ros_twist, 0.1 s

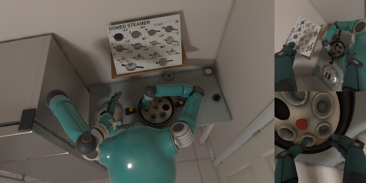R 365 -84 949, 14 12 -98, -48 87 4, 64, tips 0 -42 145, 12 38 146, -12 39 147. L 103 10 1434, 70 -55 -45, -67 -29 -68, 126, tips 0 75 145, 12 -74 147, -12 -74 147. Base. Camera -280 -92 2178, 53 5 -85, -11 -99 -12

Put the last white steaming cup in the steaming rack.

right_twist: {linear: {x: 0.196, y: -0.150, z: 0.029}, angular: {x: 0.04, y: -0.22, z: -0.15}}
right_gripper: {position: 0.063}
right_thumb: {thumb_x: 0.000, thumb_y: 0.000, thumb_z: 0.000}
right_index: {index_x: 0.000, index_y: 0.000, index_z: 0.000}
right_middle: {middle_x: 0.000, middle_y: 0.000, middle_z: 0.000}
left_twist: {linear: {x: 0.000, y: 0.000, z: 0.000}, angular: {x: 0.00, y: 0.00, z: 0.00}}
left_gripper: {position: 0.126}
left_thumb: {thumb_x: 0.000, thumb_y: 0.000, thumb_z: 0.000}
left_index: {index_x: 0.000, index_y: 0.000, index_z: 0.000}
left_middle: {middle_x: 0.000, middle_y: 0.000, middle_z: 0.000}
cmd_vel: {linear: {x: 0.000, y: 0.000}, angular: {z: 0.00}}
